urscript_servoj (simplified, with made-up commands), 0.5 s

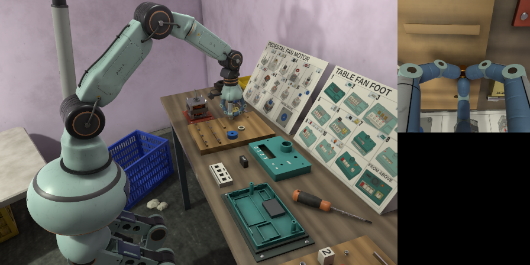R joints -14 34 86 -3 50 -43, 522 138 35, 0 0 -100, 51 86 0, 10, tips 0 -14 133, 10 6 133, -12 6 133. Torso joints 190. Base. Camera 107 -934 633, 20 84 -50, 95 -29 -9
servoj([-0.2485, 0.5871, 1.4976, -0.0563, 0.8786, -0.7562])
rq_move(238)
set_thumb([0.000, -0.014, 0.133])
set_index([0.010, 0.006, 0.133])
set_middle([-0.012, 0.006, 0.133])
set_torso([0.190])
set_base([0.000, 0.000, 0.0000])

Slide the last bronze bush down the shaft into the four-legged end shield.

servoj([-0.2733, 0.5114, 1.4950, -0.0584, 0.9579, -0.7342])
rq_move(255)
set_thumb([0.000, -0.009, 0.130])
set_index([0.003, 0.002, 0.128])
set_middle([-0.004, 0.002, 0.128])
